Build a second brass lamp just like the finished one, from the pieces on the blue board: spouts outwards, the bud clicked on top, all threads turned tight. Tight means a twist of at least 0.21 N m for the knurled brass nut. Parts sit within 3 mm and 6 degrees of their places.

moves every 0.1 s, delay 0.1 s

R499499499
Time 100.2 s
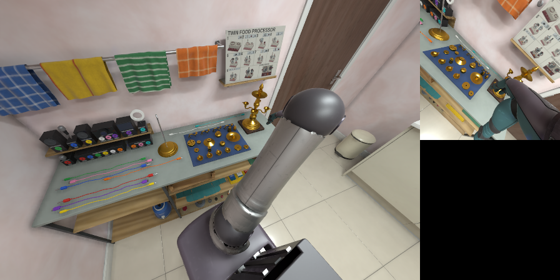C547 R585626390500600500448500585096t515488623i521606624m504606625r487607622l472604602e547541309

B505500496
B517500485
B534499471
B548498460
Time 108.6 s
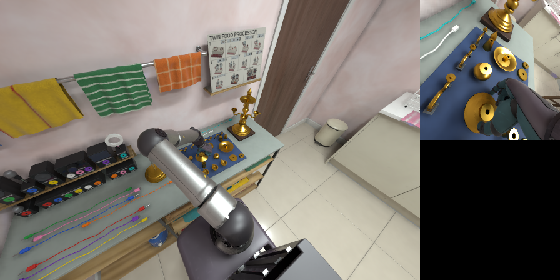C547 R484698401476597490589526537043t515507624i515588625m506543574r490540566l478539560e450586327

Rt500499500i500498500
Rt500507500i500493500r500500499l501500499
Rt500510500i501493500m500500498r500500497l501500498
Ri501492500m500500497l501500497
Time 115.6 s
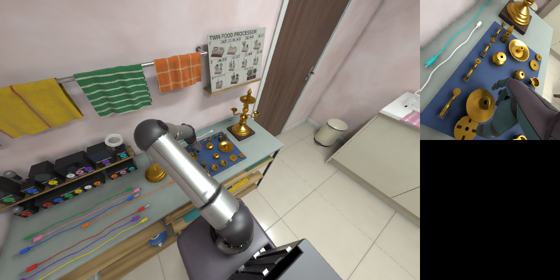C547 R464689395460590486579542545057t515500624i516601624m506544574r490540566l479539560e454572322

R497495493522484494500
R498495493522484495500
R498496493523485495500
R499496493523486497500
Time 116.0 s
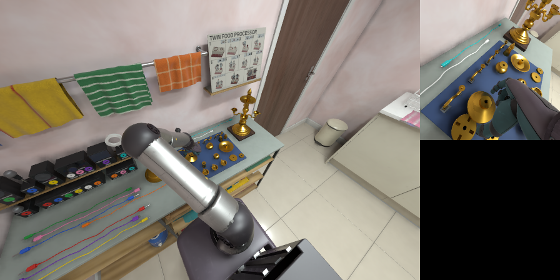C547 R463687394467594500571525565054t515500624i515594625m506544574r490540566l479539560e451568314

R499496493523486498500
R500496493524487500500
R500496493524487501500
R499496493525487503500
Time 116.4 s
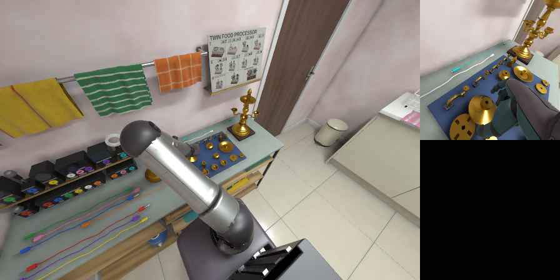C547 R463686393468593520560503580054t515500624i515594625m506544574r490540566l479539560e455564314

R498496493524487505500
R498497493524488507500
R499501494520490507500
R499508495516492507500e490531519
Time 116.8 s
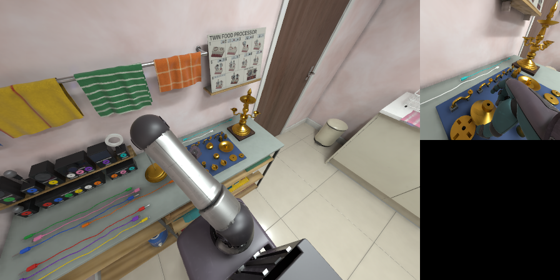C547 R462685392462585536550486585054t515500624i515594625m506544574r490540566l479539560e457565319

R500511496511495505500
hold
hold
hold
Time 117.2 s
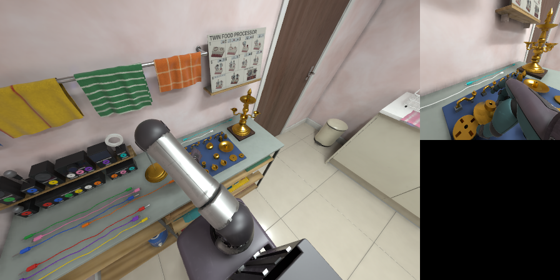C547 R461688391454577545545477586054t515500624i515594625m506544574r490540566l479539560e454574324

hold
hold
R502503502497498502500
R504507503495497503500
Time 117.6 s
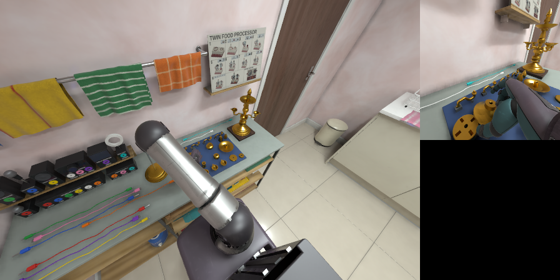C547 R461688391454576545545476586054t515500624i515594625m506544574r490540566l479539560e454575324

R505514504494497503500
R504519503496497502500
R503520501
R502517500
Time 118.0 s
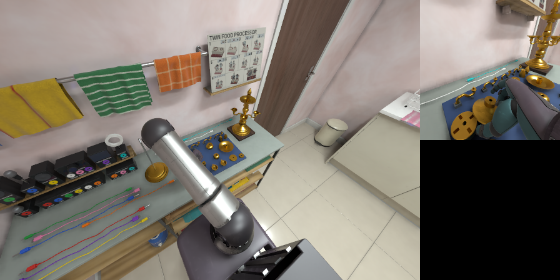C547 R462692392451577540543482588054t515500624i515594625m506544574r490540566l479539560e456576329

hold
hold
R501502499
hold
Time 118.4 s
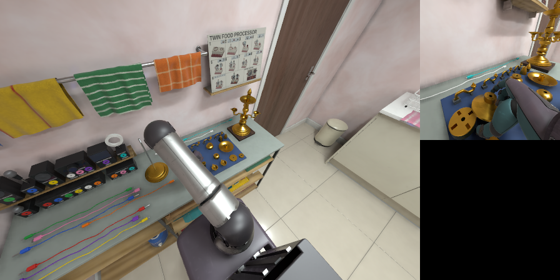C547 R462696392450577539543482589054t515500624i515594625m506544574r490540566l479539560e456580331

hold
hold
Rt500507500i500493500
hold
Rt500506500i500498500
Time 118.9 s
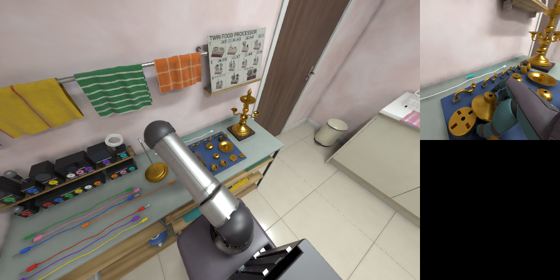C547 R462696392450577539543482589049t515503624i514591625m506544574r490540566l479539560e456580331

Rt500506500
Rt500505501
Rt500505500
Ri501492501
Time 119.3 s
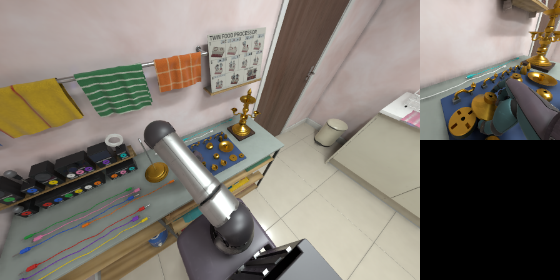C547 R462696392450577539543482589044t515509625i514592625m506544574r490540566l479539560e456580331

Rt501515499i502480500m500500498r500500498l500500498
Rt502525497i503470498m500500497r500500497l501500497
Rt502529495i502468496m500500497
Rt502530495m500500497r500500497l501501497
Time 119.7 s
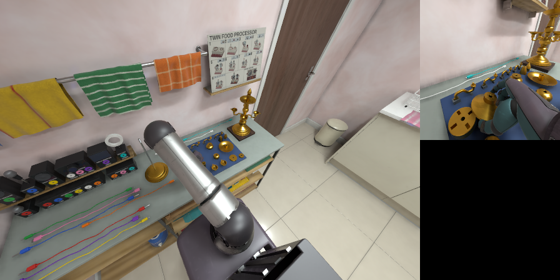C547 R462696392450577539543482589041t515510624i515589625m506544572r490540564l479539557e456580331

Ri502469496m500500497r500500497
Rm500500497l500500498
Rm500500497r500500497l500500498
hold
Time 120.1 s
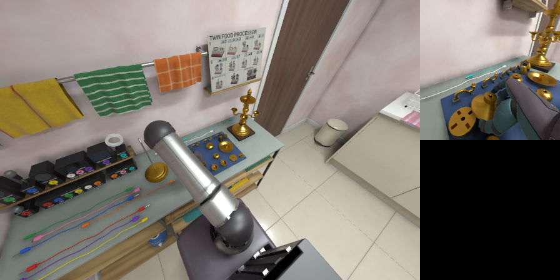C547 R462696392450577539543482589041t515510624i514588625m506544568r490540560l479540554e456580331

Rm500500497r500501497l500501498
hold
R501498500m500500497l500501498
R501493500m500501498r499501499
R501486500
R499473499500499500500
